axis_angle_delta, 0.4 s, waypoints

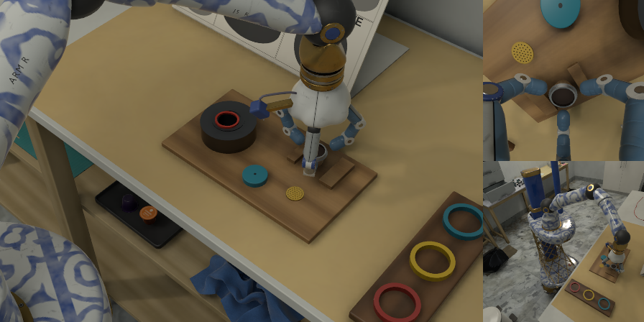R 594 153 32, 0 0 -100, 61 79 0, 46, tips 0 -31 133, 27 16 133, -27 16 133. Base. Camera 193 -510 840, 27 63 -73, 91 -41 -2

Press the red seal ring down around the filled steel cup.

gripper: 3.1; thumb: 0.0 0.8 0.0; index: -0.7 -0.5 0.0; middle: 0.8 -0.4 0.0
base: 0.0 0.0 0.0
